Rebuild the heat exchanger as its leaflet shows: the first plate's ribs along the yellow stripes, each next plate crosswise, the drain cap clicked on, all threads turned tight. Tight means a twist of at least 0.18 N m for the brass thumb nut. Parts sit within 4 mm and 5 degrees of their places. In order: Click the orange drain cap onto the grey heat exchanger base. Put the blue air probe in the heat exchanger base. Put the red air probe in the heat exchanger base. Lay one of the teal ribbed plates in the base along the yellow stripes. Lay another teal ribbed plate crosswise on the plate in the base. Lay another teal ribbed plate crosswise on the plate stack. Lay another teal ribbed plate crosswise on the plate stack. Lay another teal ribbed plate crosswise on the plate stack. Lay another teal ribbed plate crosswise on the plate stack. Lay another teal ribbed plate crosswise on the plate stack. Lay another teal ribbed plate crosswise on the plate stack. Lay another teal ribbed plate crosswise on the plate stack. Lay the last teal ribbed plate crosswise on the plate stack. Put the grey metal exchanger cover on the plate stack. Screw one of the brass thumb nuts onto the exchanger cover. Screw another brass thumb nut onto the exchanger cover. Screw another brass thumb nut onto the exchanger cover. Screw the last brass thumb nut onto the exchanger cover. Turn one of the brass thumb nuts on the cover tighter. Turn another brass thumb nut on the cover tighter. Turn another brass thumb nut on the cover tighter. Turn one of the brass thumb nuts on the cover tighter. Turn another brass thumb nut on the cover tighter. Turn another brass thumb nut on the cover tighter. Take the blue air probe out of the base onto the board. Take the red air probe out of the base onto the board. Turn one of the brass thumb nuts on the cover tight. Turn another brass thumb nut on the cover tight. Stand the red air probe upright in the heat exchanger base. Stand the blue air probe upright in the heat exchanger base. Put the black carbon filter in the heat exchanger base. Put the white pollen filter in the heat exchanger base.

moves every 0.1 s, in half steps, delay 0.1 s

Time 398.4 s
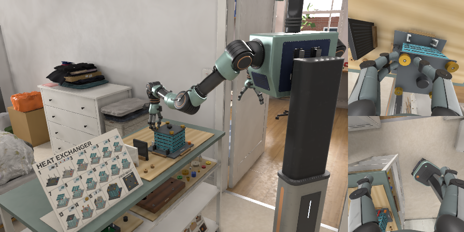C520 R622634690501600499579499439126t500420643i512578644m488579644e650599620 L469651626500600500538500593032t500525646i512476647m488476647e513595560

L502508498500472502500
L502508498
L503506497500500500500
Lt500501500
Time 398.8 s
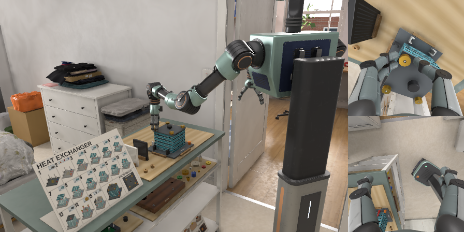C520 R622634690501600499579499439126t500420643i512578644m488579644e650599620 L469652626500600500516500599031t500525646i512476647m488476647e513595560

L502506498
Lt500498500i500503500m500502500
Lt500489500i500511500m500511500
Li500511500
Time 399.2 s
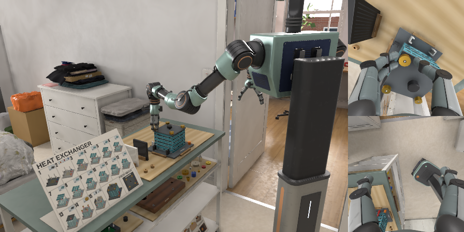C520 R622634690501600499579499439126t500420643i512578644m488579644e650599620 L469652626500600500516500599030t500524645i512478647m488476646e513595560

Lt500497499i500502499m500502499
L503506497t500492496i500507496m500505497
Lt500484492i500514494m500511495
L503504497500504500500t500480491i500517494m500515495
